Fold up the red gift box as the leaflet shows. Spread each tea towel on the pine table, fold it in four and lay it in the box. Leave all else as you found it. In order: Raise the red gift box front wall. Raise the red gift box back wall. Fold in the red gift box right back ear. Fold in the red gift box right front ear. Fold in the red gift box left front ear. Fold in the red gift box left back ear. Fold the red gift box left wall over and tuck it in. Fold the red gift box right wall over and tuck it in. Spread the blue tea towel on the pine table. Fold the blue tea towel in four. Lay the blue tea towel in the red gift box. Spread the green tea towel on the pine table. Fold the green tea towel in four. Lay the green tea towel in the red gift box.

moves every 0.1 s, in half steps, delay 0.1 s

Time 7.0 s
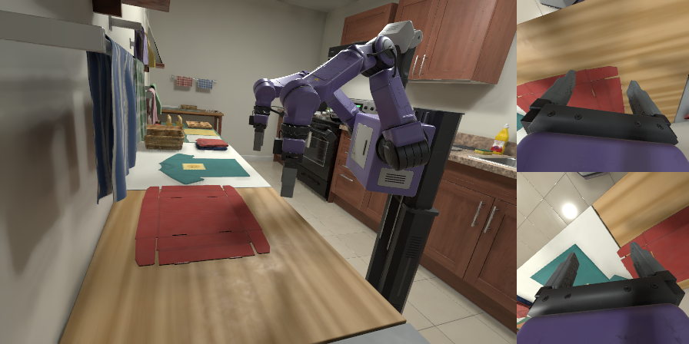C517 R507556515500600500489500401094e571486568 L524558410500600500489500401094e583469460

hold
R499500502
R491500504501500506500
R476500509503500514500
R458498514504498524500
R438496521505498534500
R419490525506496544500e500500512
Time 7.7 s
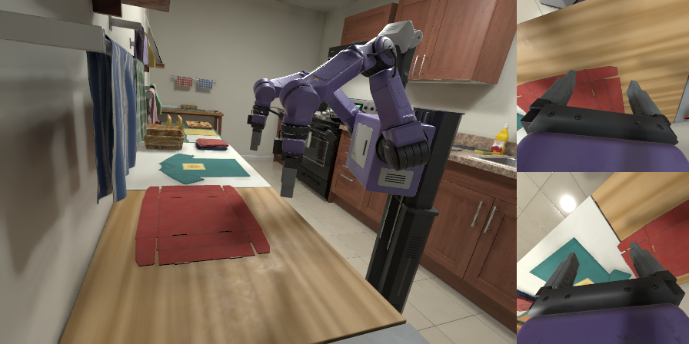C517 R502556517489599502489501401094e572485568 L524558410500600500489500401094e583469460

R400480525507494554500e499502516
R387468524506490563500e498502518
R377452516504486570500e502500520
R375436505502480577500e504498521
R380420489497470581500e505498522
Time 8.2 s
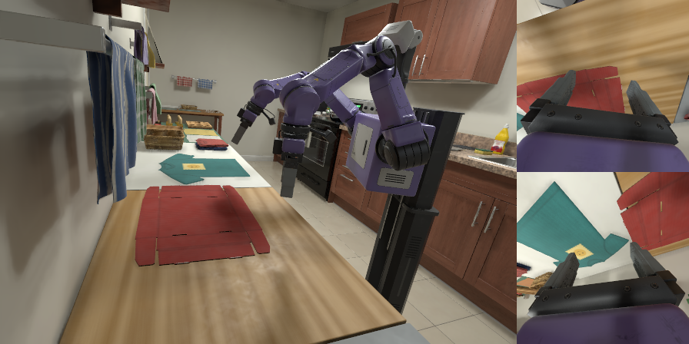C517 R479549522449586503496501400094e571486571 L524558410500600500489500401094e583469460

R391406471495460581500e506498525
R410396452493450580500e507498528
R435396434491440576500e507498528
R464402421490432569500e505500529
R494416414495422558500e504502531
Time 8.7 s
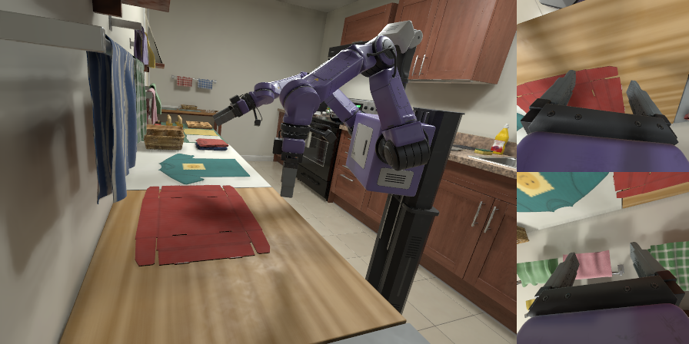C517 R461530512415547475529503404094e572486576 L524558410500600500489500401094e583469460

R522440419500418545500e503504533
R544468433508414533500e502508534
R561504455516414519500e501512536
R569542486526418507500e499516537
R573576522537426493500e499516537
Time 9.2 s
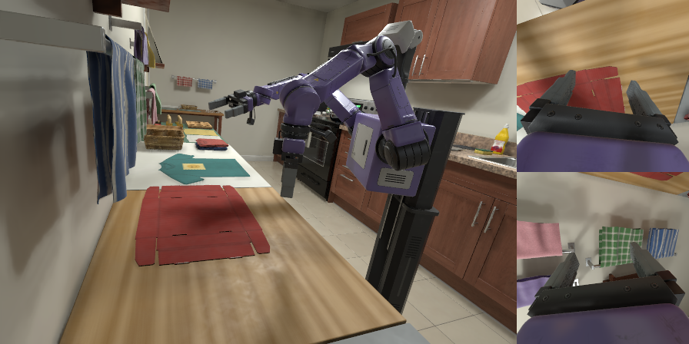C517 R469524500434532432575519436094e573487582 L524558410500600500489500401094e583469460

R573602557547436482500e498516534
R569620590556446474500e499516532
R565628620564456469500e499516528
R559630644569466465500e499516525
R555622663572476462500e498514522
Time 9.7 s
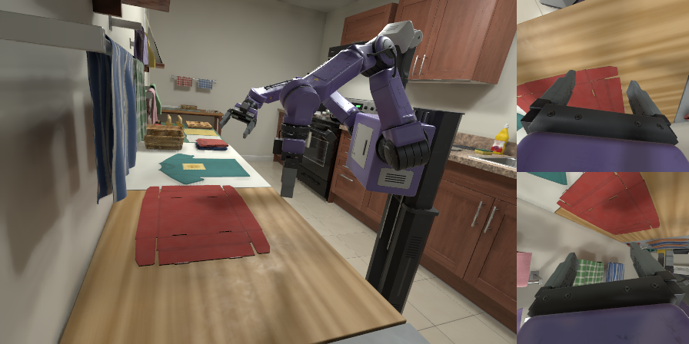C517 R482547517469566431595521477094e573490589 L524558410500600500489500401094e583469460

R549608671571486464500e499514521
R544590673568492467500e498512518
R537572664563496471500e501510514
R534554648558500475500e498508511
R527540627550502479500e499508509
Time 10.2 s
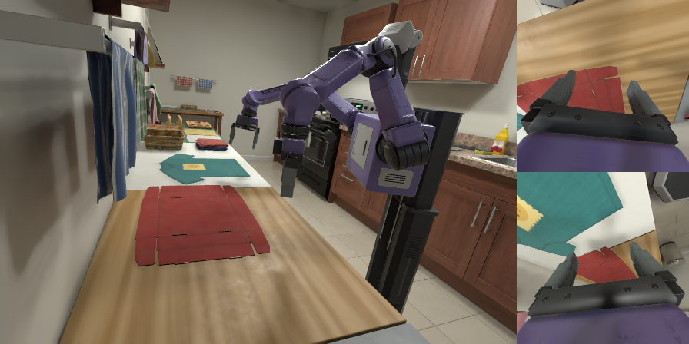C517 R491565550491594467599506490094e573492593 L524558410500600500489500401094e583469460

R522528601540502485500e499506506
R514516572528502489500e498504503
R509510543
R504504521509502496500
R502502508
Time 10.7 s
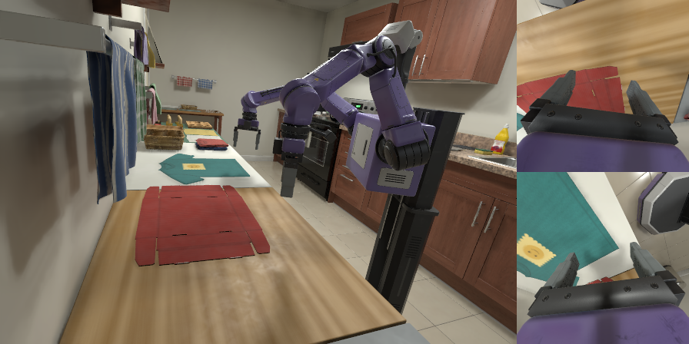C517 R494569564498599485599500489094e573493595 L524558410500600500489500401094e583469460

hold
hold
hold
B500500504
B500500511
B500500520
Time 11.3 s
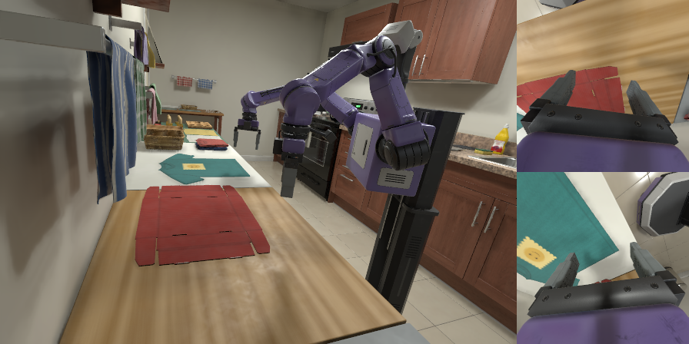C517 R494569564499599486599500490094e572493593 L525558409500600500490500401094e583469459

B500500528
L502500497 B500500536
R499500497 B500500544
B500500551
B500500558
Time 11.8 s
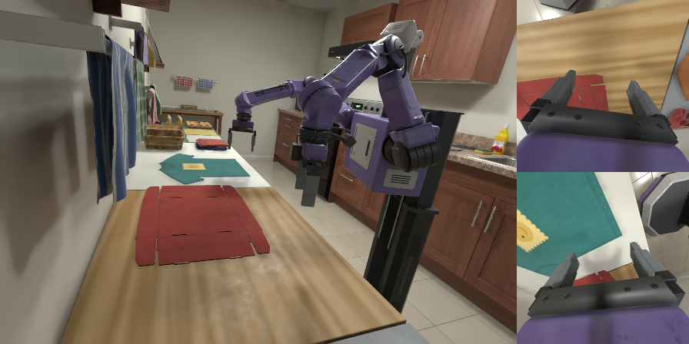C517 R487569545500599486600500502094e560493583 L538558396500600500502500400094e590469452

R500498496 L501500498 B500500564
R499498497500498500500 B500500569
R501498498 B500500573
L503500499 B500500577
R501500498 B500500581
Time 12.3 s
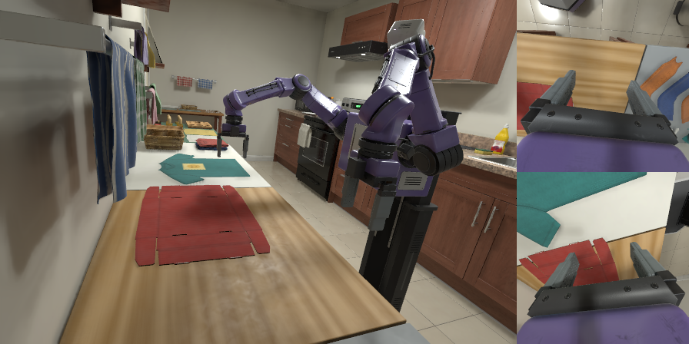C517 R481569506504599487596500528094e542493560 L567558374500600500527500404094e604469441

B500500584
B500500585
B500500585
B500500585
B500500584
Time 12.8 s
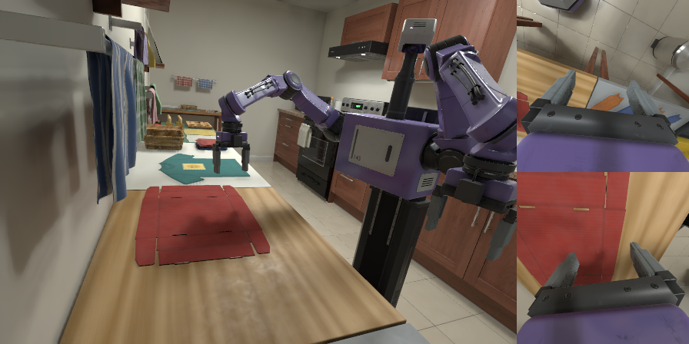C517 R488569458508599489583500556094e529493528 L610558358500600500555500417094e625468433

B500500582
B500500580
B500500576
B500500571
B500500565
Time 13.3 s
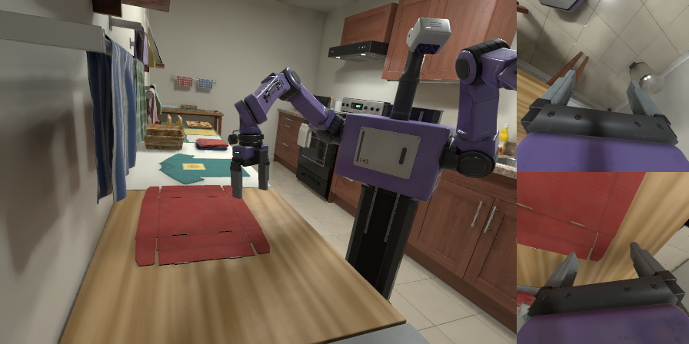C517 R507569416511599491563500577094e526493496 L653558356500600500577500436094e645468432

B500500560
R499500502 B500500553
B500500546
R498498503 L498500499 B500500539
B500500531
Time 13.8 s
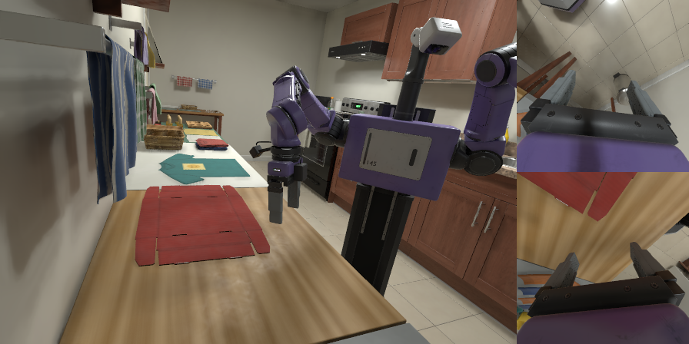C517 R527569392512599494547500588094e529493475 L682558362500600500588500453094e658468435

B500500523
R497500501 L497498501 B500500514
R496500502500502500500 L496498500
B507500501
B520500499
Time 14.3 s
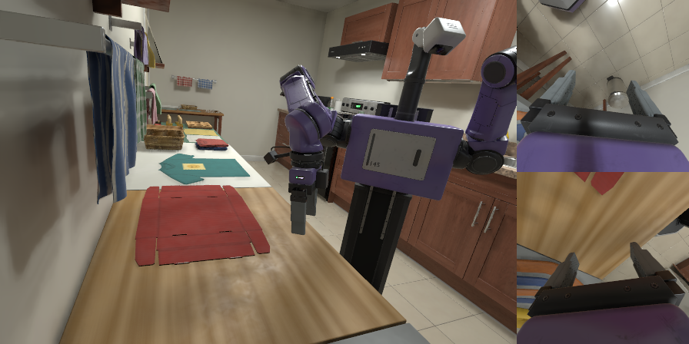C517 R533569386512599494542500591094e530493469 L690558365500600500591500458094e661469435

L498502496 B534500499
B546500500
B556500500
R499504497 B561500500
B563500500
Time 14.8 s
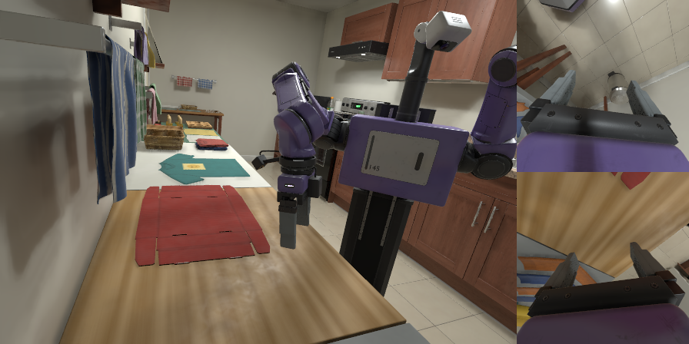C517 R524569366512599494542500591094e520493447 L680558345500600500591500458094e650469413

B562500500
B557500500
B548500500
B537500500
B523500500
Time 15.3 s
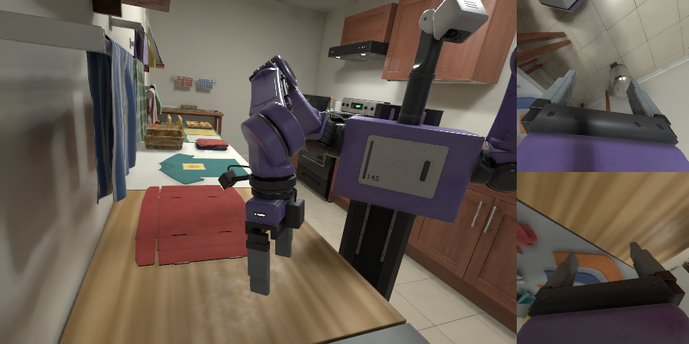C517 R511569338513599495542500591094e508493422 L668559317500600500591500458094e639469388

B509500499
B501500494
B499500484
B500500471
R496502500 B500500459
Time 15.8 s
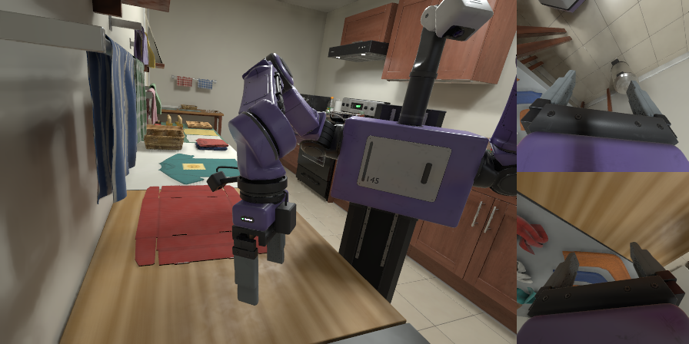C517 R507568339512599494545500589094e506493424 L663558313500600500589500455094e635469385

L494500499 B500500450
B500500441
R500498504 L498498503 B500500434
B500500428
B500500423
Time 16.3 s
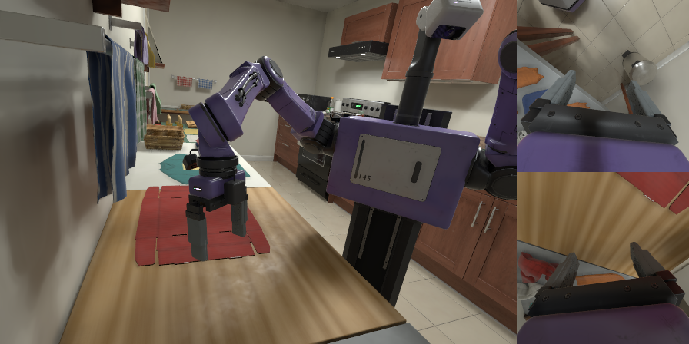C517 R485569364511599492562500578094e502493449 L632558306500600500578500438094e619469382

R499500502 L498500499 B500500420
B500500419
R501498503 B500500419
B500500421
B500500425
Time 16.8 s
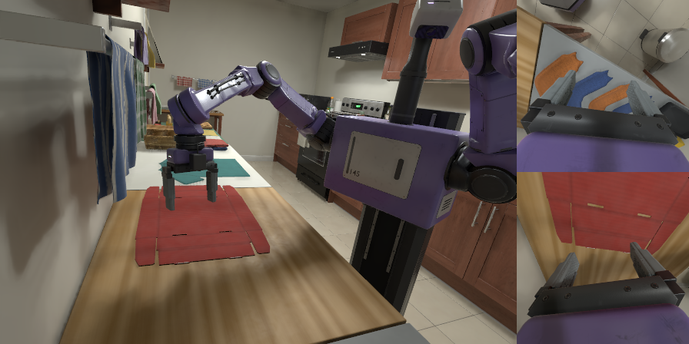C517 R465569406508599489582500557094e506493483 L589558308500600500557500418094e599469384

B500500430
B500500437
B500500445
R501500498 B500500455
L503500499 B500500465
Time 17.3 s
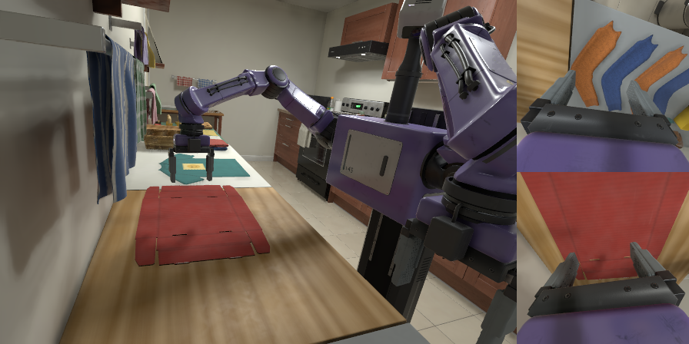C517 R458569442505599487593500536094e516493506 L556558318500600500536500407094e584469389

R500500496 B500500476
L504500498 B500500488
R500498496
hold
hold
